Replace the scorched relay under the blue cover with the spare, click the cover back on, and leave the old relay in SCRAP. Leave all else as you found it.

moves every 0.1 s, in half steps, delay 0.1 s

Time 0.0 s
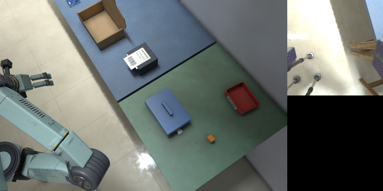C568 R382675334494591542596494526120e446664258

hold
B505499500
B518498500
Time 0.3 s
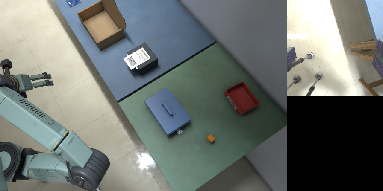C568 R382675334495591542596494526120e446664258

B534496500
B545494500
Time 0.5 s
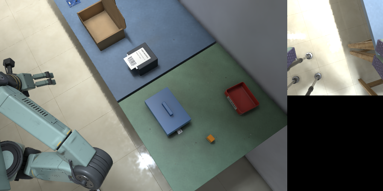C568 R386675335495591542596493526120e449664259

B547494500
B540495500
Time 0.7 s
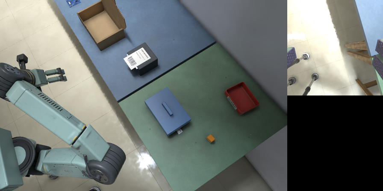C568 R397675339495591542596494526120e459664262

B528497500
hold
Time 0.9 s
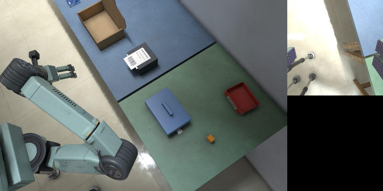C568 R405675342494591542596494526120e468664265

hold
R499498498 B500500500
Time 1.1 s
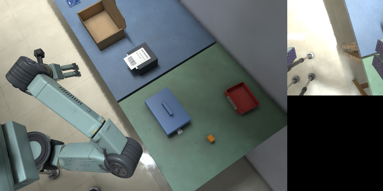C568 R407675342494591542596494526120e471664267

R520504497502506499500
R544510495504514499500
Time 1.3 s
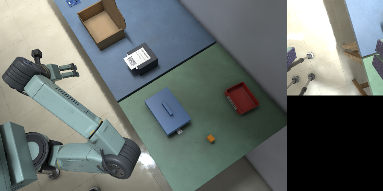C568 R407675342495591542596493526120e470664266

R560510488509522498500
R580512483510528497500
